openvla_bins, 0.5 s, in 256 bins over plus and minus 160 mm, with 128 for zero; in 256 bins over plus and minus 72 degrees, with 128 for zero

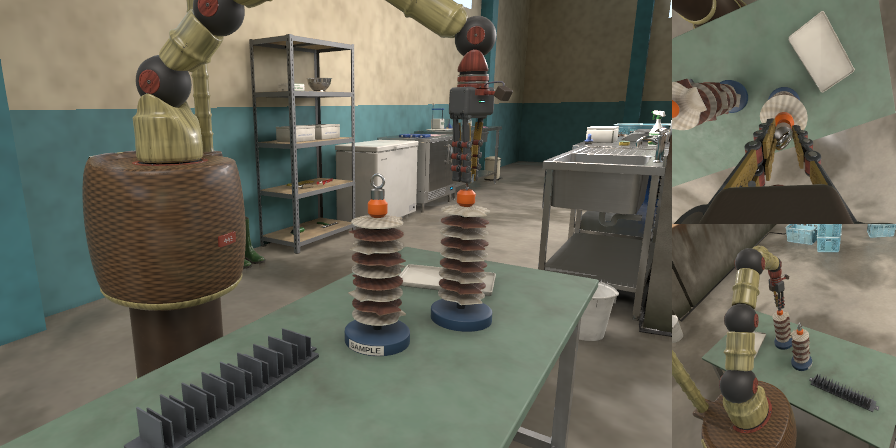R 289 -114 1061, 1 97 24, 81 -15 57, 26. Base. Camera 490, -2 -97 -24

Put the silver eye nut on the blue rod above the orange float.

128 133 129 128 128 128 30 128 128 128
